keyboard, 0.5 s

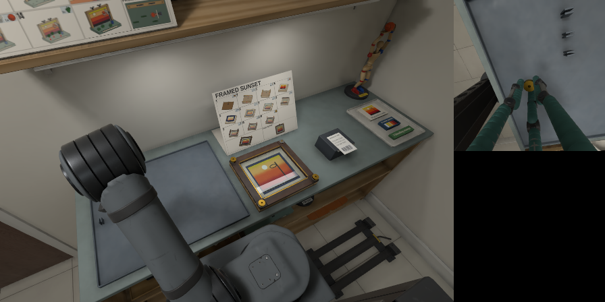R -265 739 292, 0 100 0, -83 0 56, 24. Base. Head -26 50. Camera 823, 0 77 64, 100 0 0

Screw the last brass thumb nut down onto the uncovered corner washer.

> d48 w40 q13 x9 B 0 -1 0.0
